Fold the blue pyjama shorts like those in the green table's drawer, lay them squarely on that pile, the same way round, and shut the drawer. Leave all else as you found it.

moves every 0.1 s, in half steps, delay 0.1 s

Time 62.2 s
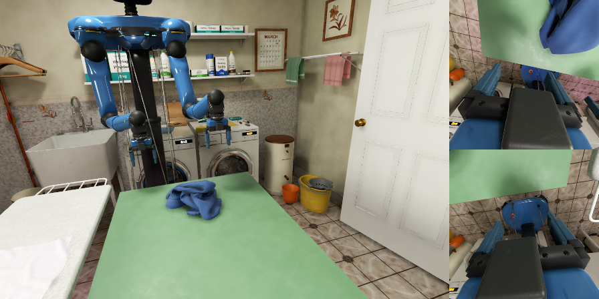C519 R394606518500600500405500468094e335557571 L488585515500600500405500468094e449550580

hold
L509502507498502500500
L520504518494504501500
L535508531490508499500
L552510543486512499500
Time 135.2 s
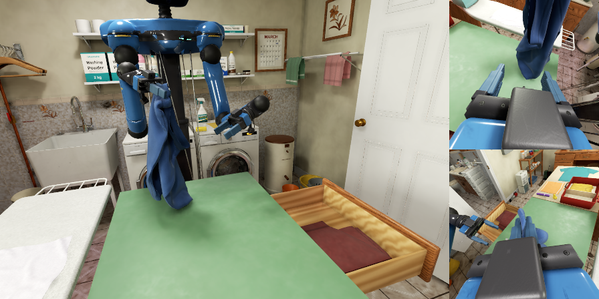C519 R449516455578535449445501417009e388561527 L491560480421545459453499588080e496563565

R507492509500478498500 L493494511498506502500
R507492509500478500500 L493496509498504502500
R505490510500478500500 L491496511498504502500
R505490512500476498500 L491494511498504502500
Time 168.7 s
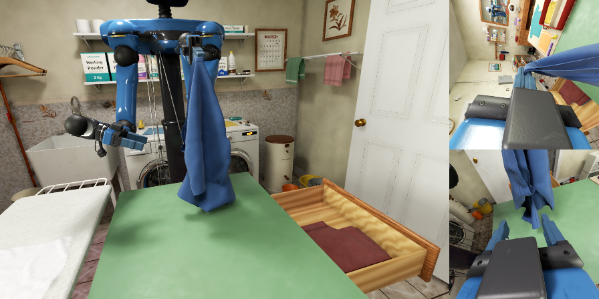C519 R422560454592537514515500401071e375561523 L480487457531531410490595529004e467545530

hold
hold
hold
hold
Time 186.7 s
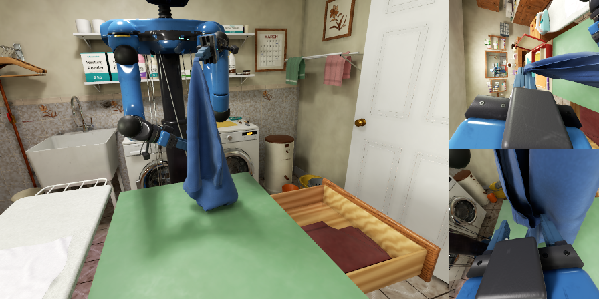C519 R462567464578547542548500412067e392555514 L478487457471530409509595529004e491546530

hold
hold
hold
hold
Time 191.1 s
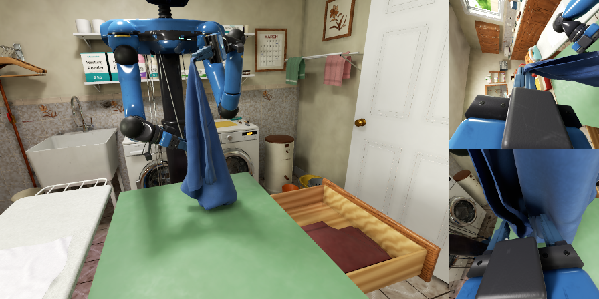C519 R464568465578547542548500412067e392556514 L474487459437531429520595523004e502542529

hold
L498496502
hold
hold
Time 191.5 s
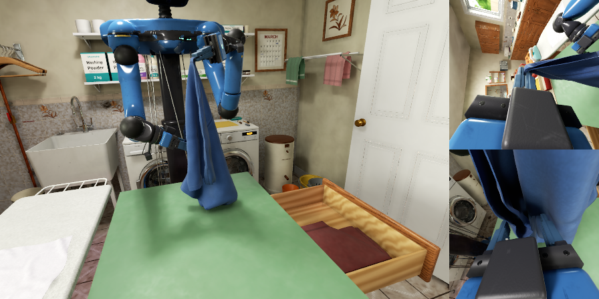C519 R464568465578547542548500412067e392556514 L474486459437531429520595523004e502542529

hold
hold
hold
hold
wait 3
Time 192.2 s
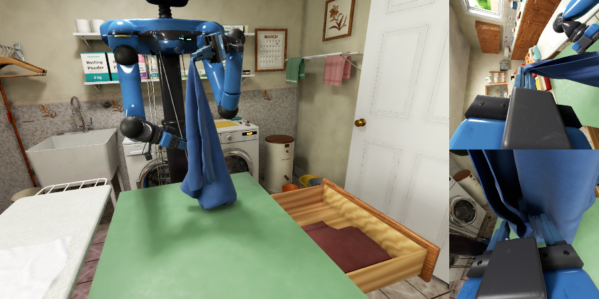C519 R464568465578547542548500412067e392556514 L474486459437531429520595523004e502542529

hold
hold
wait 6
R498498504500500500490
R498498504500500500490
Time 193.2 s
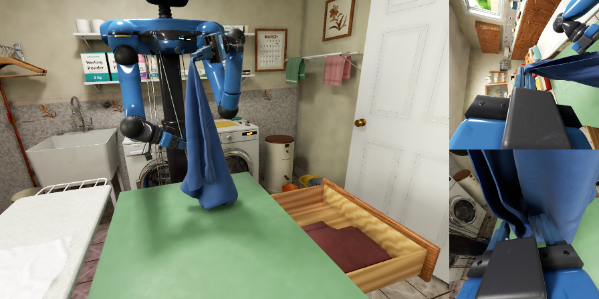C519 R464568465578547542548500412067e392556514 L474486459437531429520595523004e502542529

R498500504500500500490
R498500504
R498500504500500500490
R498498502500500500490
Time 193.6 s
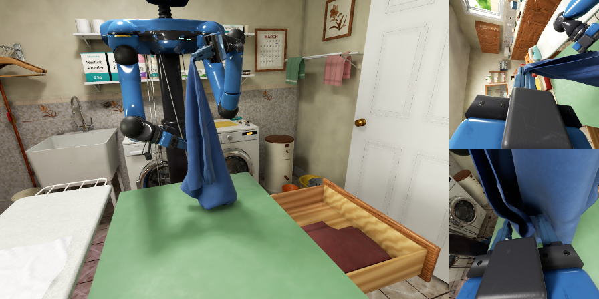C519 R463568466578547542548500412057e392556515 L474486459437531429520595523004e502542529

R500498500500500500490
R500498500500500500490
R500500502500500500490
R500500502500500500490
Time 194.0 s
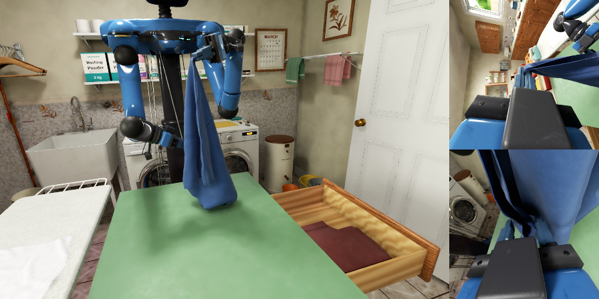C519 R463568466578547542548500412047e392556515 L474486459437531429520595523004e502542529

R500498500500500500490
R500498500500500500490
R500500500500500500490
hold
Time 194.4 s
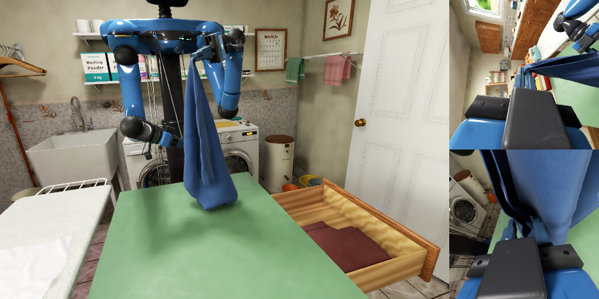C519 R463568466578547542548500412037e392556515 L474486459437531429520595523004e502542529

hold
R498498502498500500490
R498498502498500500490
R500500502500500500496
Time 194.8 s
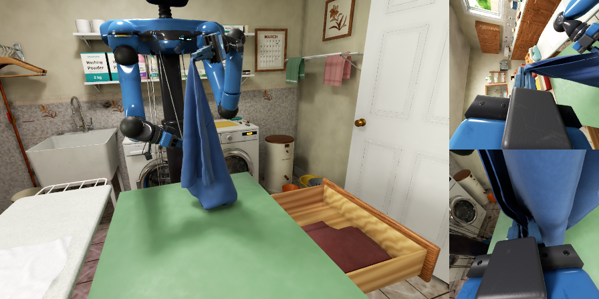C519 R463568466578547542548500412017e392556515 L474487459437531429520595523004e502542529

hold
R500498500
hold
hold
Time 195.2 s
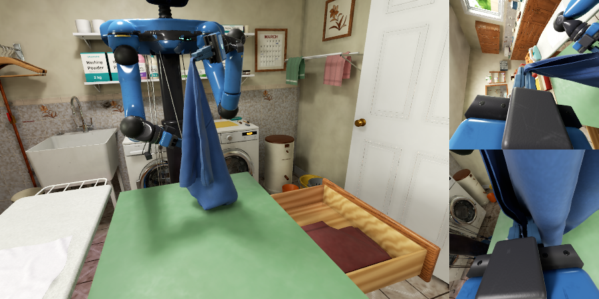C519 R463568466578547542548500412017e392556515 L474486459437531429520595523004e502542529

hold
hold
hold
R500500502500500500494
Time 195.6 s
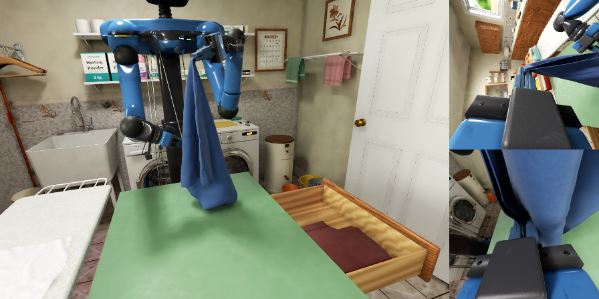C519 R463568466578547542548500412013e392556515 L474486459437531429520595523004e502542529

R500500502500500500494
hold
hold
hold
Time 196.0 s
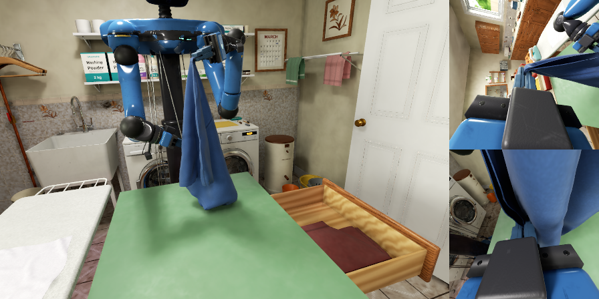C519 R463568466578547542548500412007e392556515 L474486459437531429520595523004e502542529

hold
hold
hold
hold
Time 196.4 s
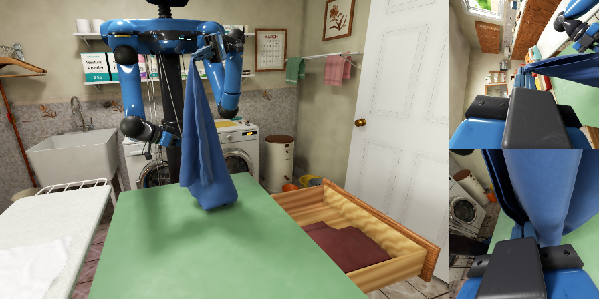C519 R463568466578547542548500412007e392556515 L474486459437531429520595523004e502542529

hold
hold
hold
hold
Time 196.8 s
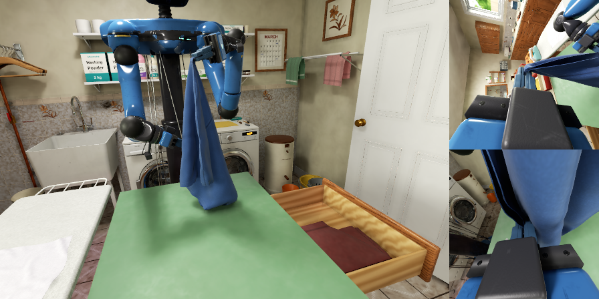C519 R463568466578547542548500412007e392556515 L474486459437531429520595523004e502542529

hold
hold
hold
hold
hold
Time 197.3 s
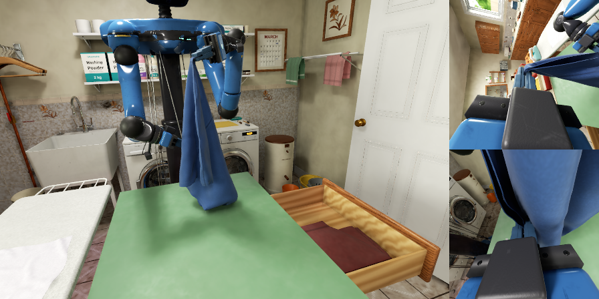C519 R463568466578547542548500412007e392556515 L474486459437531429520595523004e502542529

hold
hold
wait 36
R491494495496502502500 L506500503500496500500
R485488489490506503500 L512500503502492500500
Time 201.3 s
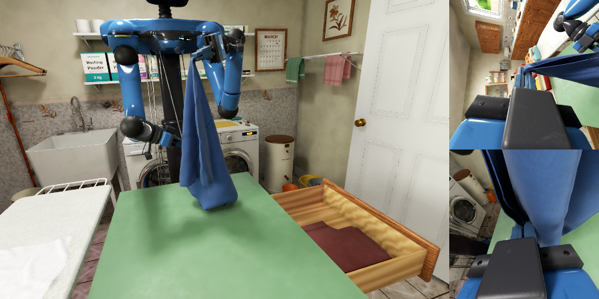C519 R463568465578547542547500412007e392556515 L474487459437531429520595523004e502542529

R479482486484508506500 L516500502502488500500
R472478483481510508500 L520502504502484500500
R468474479481512508500 L525504506504482500500
R468474479479514508500 L524504504504480500500
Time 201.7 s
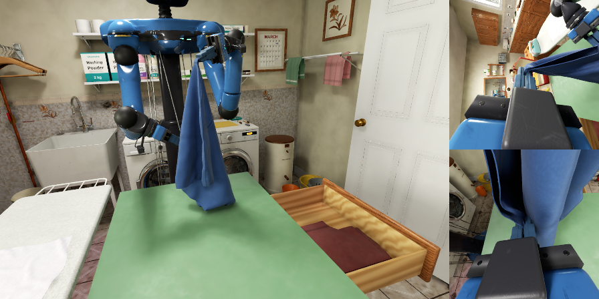C519 R458564462578556530541491409007e390557516 L479487459445533423518595527004e502543530

R472474479479512508500 L522504502502482500500
R472472479481512508500 L522506502502482500500
R474472478481512510500 L524506502504482498500
R474472480479512510500 L522506502504482498500
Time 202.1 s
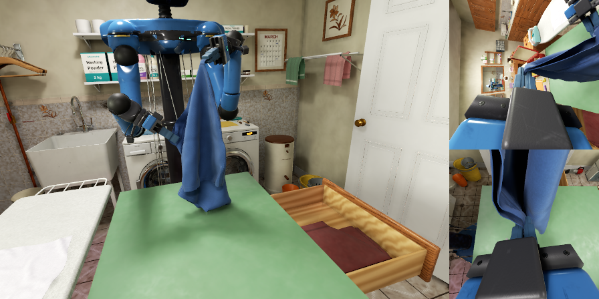C519 R451558457576564513533479408007e388558517 L484489460456535417514594532004e502544531

R476470480479512508500 L520506502502482500500
R476470480479512508500 L520508502502482500500
R476470482479512508500 L520506502504482500500
R478468482481512508500 L518508500504482500500
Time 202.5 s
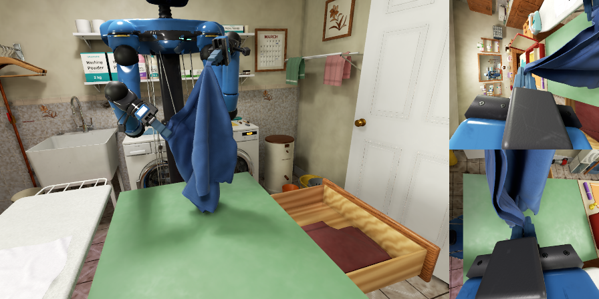C519 R446552452571570495527466410007e388558518 L489491460468537413510593536004e500545532

R480468482481512508500 L518508500502482500500
R482468482479512508500 L518508500502482500500
R482466484479512508500 L516508500504484498500
R482464484479512508500 L516510500504484498500
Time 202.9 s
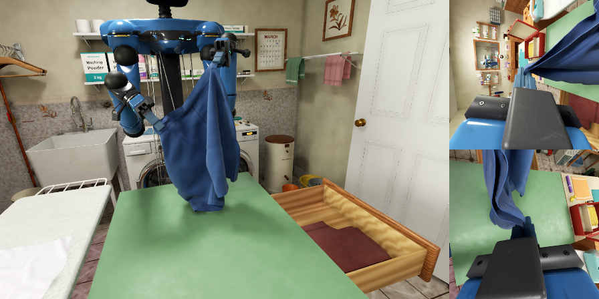C519 R441545448565572477521454414007e388558517 L493493460481539410506592539004e498546533

R484464483479512508500 L516510500502484500500
R484464483479512508500 L516510498502486500500
R482464484479514508500 L516510498502486500500
R482464484481514510500 L516512498502484500500
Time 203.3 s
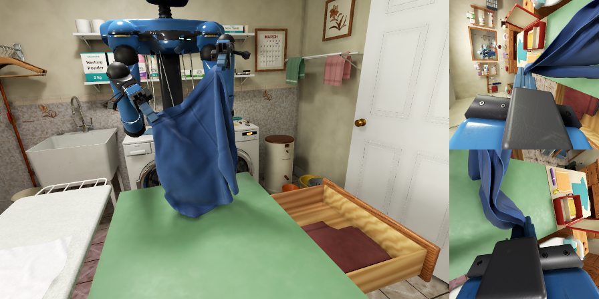C519 R437536443557570457516440422007e390557516 L497496459492542409501591542004e496548534

R484462483481512510500 L516514498502484500500
R484462483479512508500 L516514498502486500500
R485460485479512508500 L514514497502486500500
R487458485479512508500 L514516497502486498500
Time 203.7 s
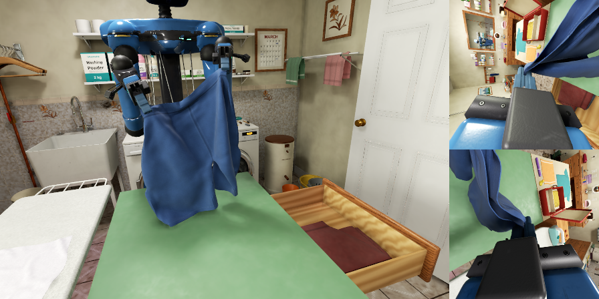C519 R433527440547566442513429431007e392556515 L501499458503543410496590543004e493550535

R488458485479512508500 L514516497502484498500
R487458487479514508500 L514516497502484500500
R489458487479514508500 L514516497504486500500
R489458487479512508500 L514516497502486500500
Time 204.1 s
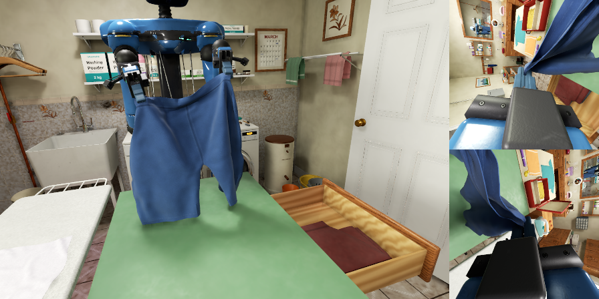C519 R431519437538559429512421440007e394555514 L503503458512545412493589544004e491551537

R491456489479512508500 L512518495502484500500
R491456489481512508500 L510518495502486500500
R493464491483510508500 L510514497502488500500
R495474494486508505500 L508510497502492500500
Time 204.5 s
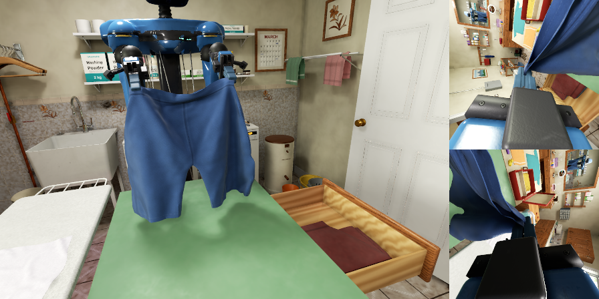C519 R429510434527550418512413451007e398553513 L506507456522547414488588545004e489552538

R498486498 L502504500500496500500
hold
hold
hold
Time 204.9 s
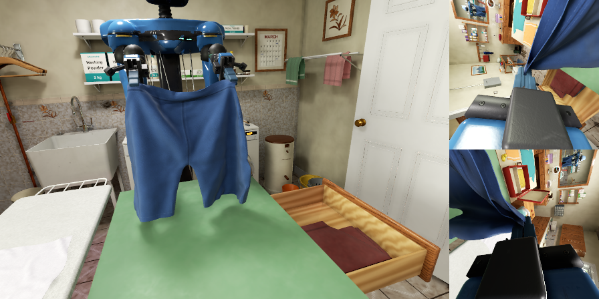C519 R429508433525547415513412455007e400553513 L507508456524547415487588545004e488553539

hold
hold
R500498502
hold
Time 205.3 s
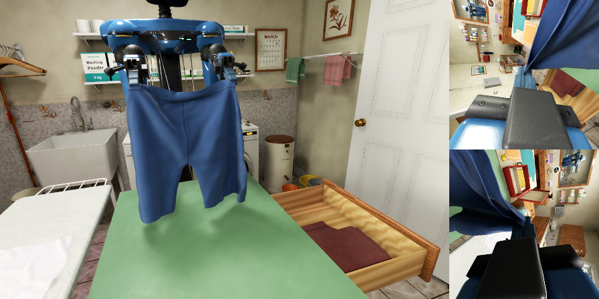C519 R429508433525547415513412455007e399553513 L507508456524547415487588545004e488553539

hold
hold
hold
hold
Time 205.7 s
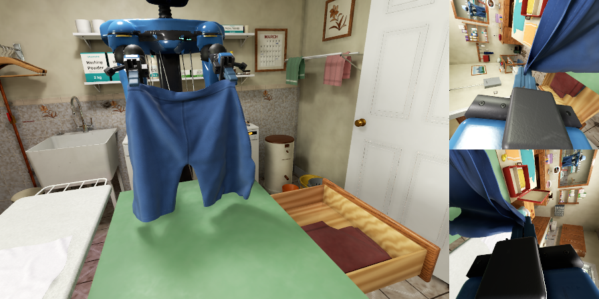C519 R429508433525547415513412455007e400553513 L507508456524547415487588545004e488553539

hold
hold
hold
hold
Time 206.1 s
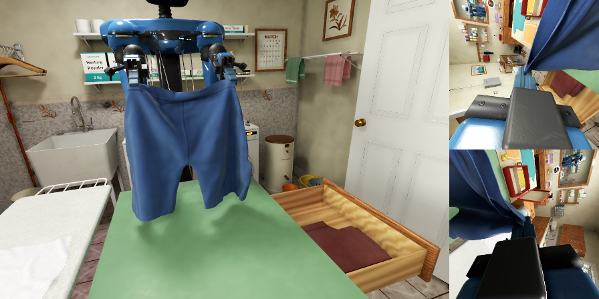C519 R429508433525547415513412455007e400553513 L507508456524547415487588545004e488553539

hold
hold
hold
hold
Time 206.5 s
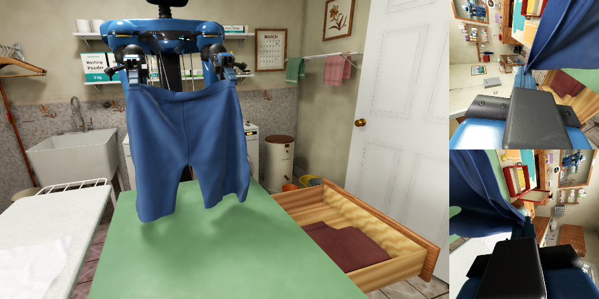C519 R429508433525547415513412455007e400553513 L507508456524547415487588545004e488553539

hold
hold
hold
hold
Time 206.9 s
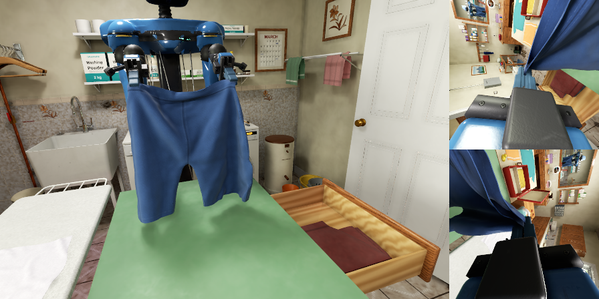C519 R429508433525547415513412455007e400553513 L507508456524547415487588545004e488553539

hold
hold
hold
hold
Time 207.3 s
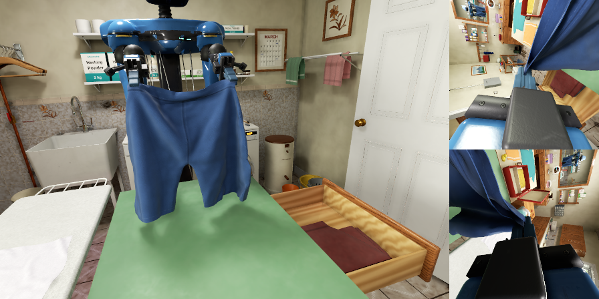C519 R429508433525547415513412455007e400553513 L507508456524547415487588545004e488553539

hold
hold
hold
hold
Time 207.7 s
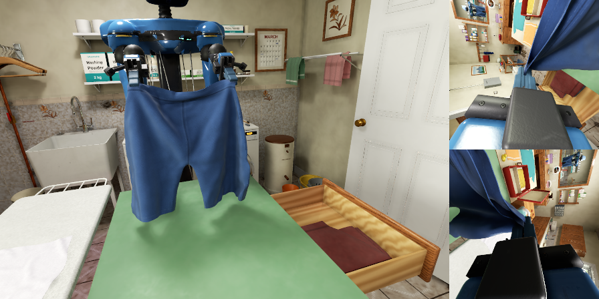C519 R429508433525547415513412455007e400553513 L507508456524547415487588545004e488553539

hold
hold
hold
hold
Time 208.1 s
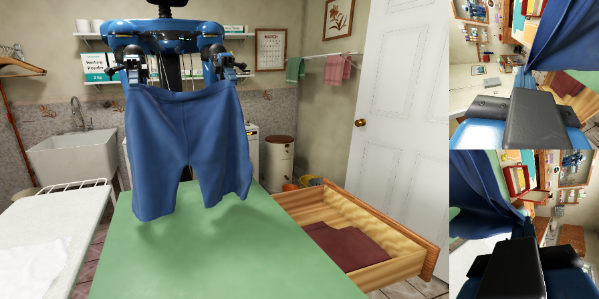C519 R429508433525547415513412455007e400553513 L507508456524547415487588545004e488553539

hold
hold
hold
hold
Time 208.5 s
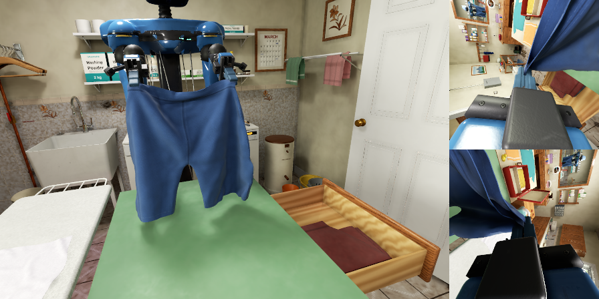C519 R429508433525547415513412455007e400553513 L507508456524547415487588545004e488553539

hold
hold
hold
hold
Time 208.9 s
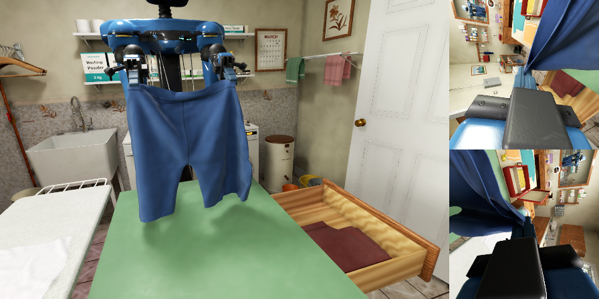C519 R429508433525547415513412455007e400553513 L507508456524547415487588545004e488553539

hold
hold
hold
hold
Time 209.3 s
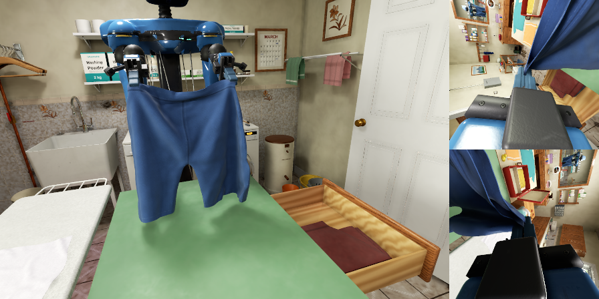C519 R429508433525547415513412455007e400553513 L507508456524547415487588545004e488553539

hold
hold
hold
hold
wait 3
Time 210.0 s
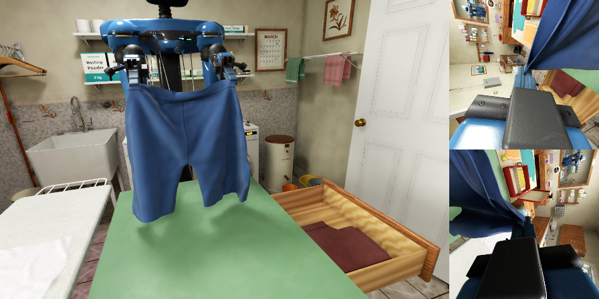C519 R429508433525547415513412455007e400553513 L507508456524547415487588545004e488553539

hold
hold
hold
hold
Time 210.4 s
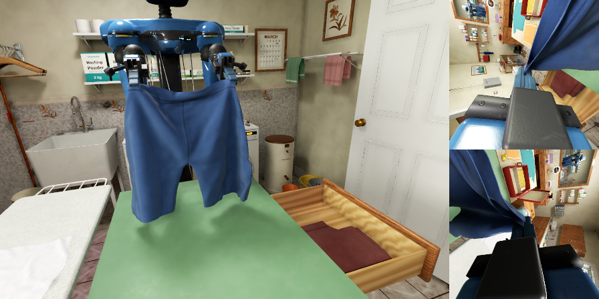C519 R429508433525547415513412455007e400553513 L507508456524547415487588545004e488553539

hold
hold
hold
hold
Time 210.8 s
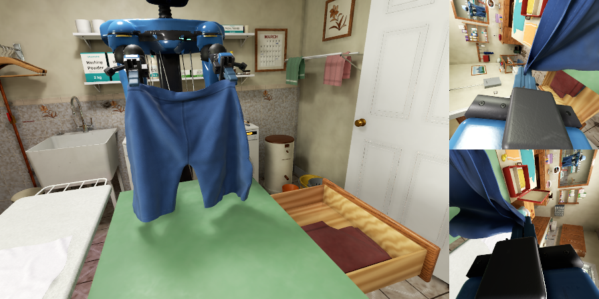C519 R429508433525547415513412455007e400553513 L507508456524547415487588545004e488553539

hold
hold
hold
hold
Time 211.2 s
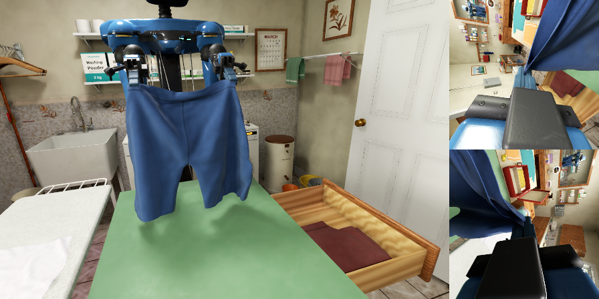C519 R429508433525547415513412455007e400553513 L507508456524547415487588545004e488553539

hold
hold
hold
hold
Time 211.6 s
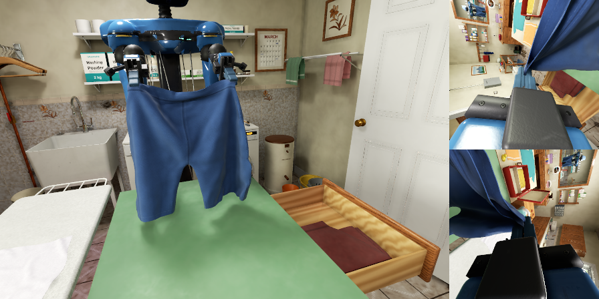C519 R429508433525547415513412455007e400553513 L507508456524547415487588545004e488553539

hold
hold
hold
hold
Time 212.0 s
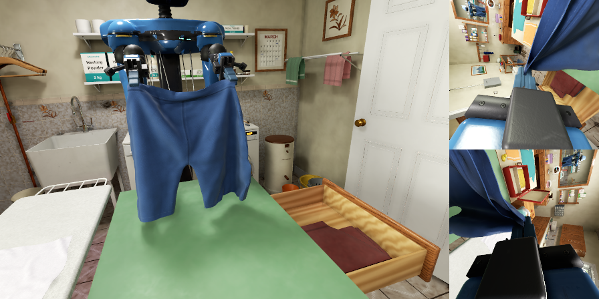C519 R429508433525547415513412455007e400553513 L507508456524547415487588545004e488553539

hold
hold
hold
hold
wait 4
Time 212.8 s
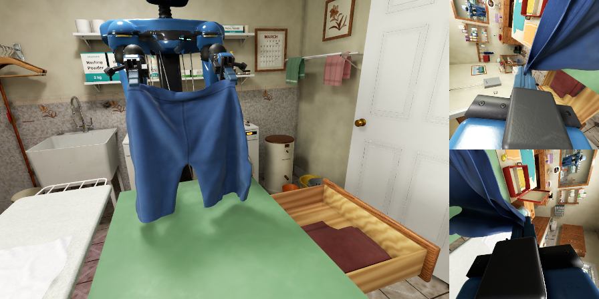C519 R429508433525547415513412455007e400553513 L507508456524547415487588545004e488553539

hold
hold
hold
R500498498 L502498498
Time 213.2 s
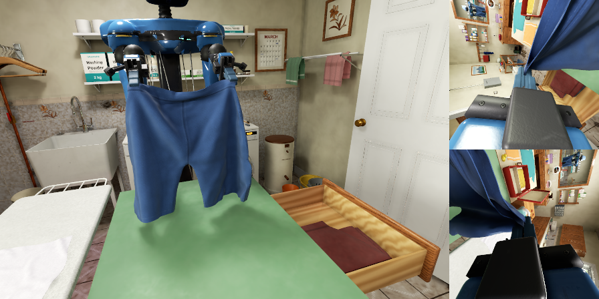C519 R429508433525547415513412455007e400553513 L507508456524547415487588545004e488553539

R505496485 L505496485
R509492471 L509492471
R513490452 L515492450
R518490436 L522490436
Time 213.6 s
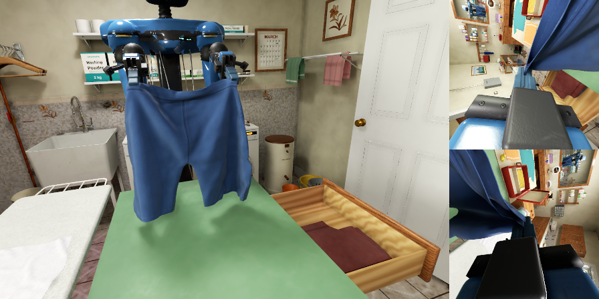C519 R431507427525547415513412455007e401550509 L509507449524547415487588545004e489550535

R519492430 L523492431
R519494432 L523494431
R520494434498500500500 L522494434
R520494434 L522494436
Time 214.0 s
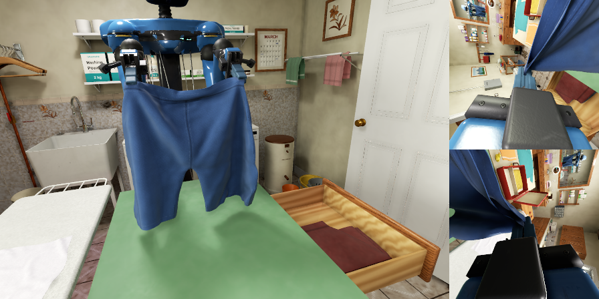C519 R435506411524547415513412455007e403544501 L514506433524547415487588545004e492544528

R519496432 L522496434
R521498428500500500500 L523500427500500500500
R522504419 L524504419502500500500
R522508413502500502500 L526506415
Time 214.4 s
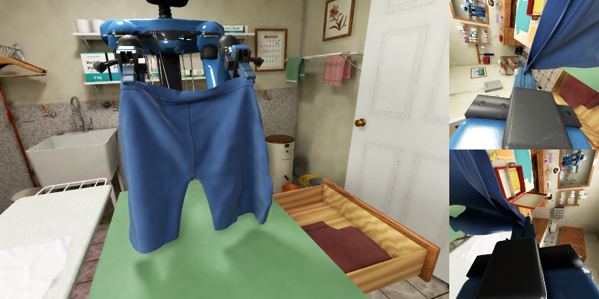C519 R440506394524548416513412454007e405537494 L519506417524548416487588546004e494536520

R522512417 L526510419502500500500
R519512430500500500500 L523514429
R513516450502500500500 L515516450500498500500
R508520475 L506520475500498502500
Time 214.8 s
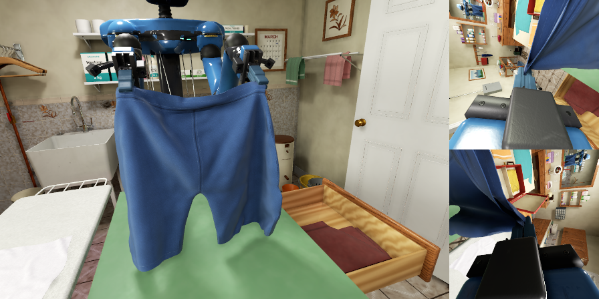C519 R444510378524550417514413452007e406528487 L524510401525550417487587548004e496527514

R500532502502500500500 L498532502502500502500
R492548525 L494548525
R490562539502500502500 L490562539502500500500
R488570545 L486570546504500500500
